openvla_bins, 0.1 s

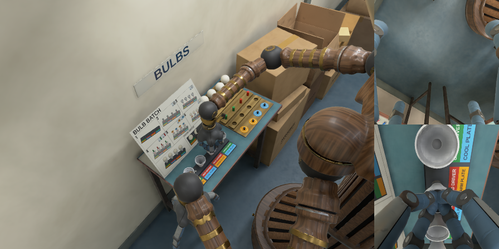R 119 116 1354, 11 62 78, 7 77 -63, 0, tips 0 -9 179, 9 1 177, 1 11 178, -7 2 179. L 36 345 949, 12 61 78, 66 -63 40, 195, tips 0 110 179, 110 0 179, 0 -110 179, -110 0 179. Base. Camera 1219, -11 -61 -78

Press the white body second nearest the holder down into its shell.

127 124 123 128 128 128 0 128 128 128 128 128 128 128 128 128 129 128 127 128 128 128 128 128 128 255 128 128 128 128 128 128 128 128 128 128 128 128 128 128 128
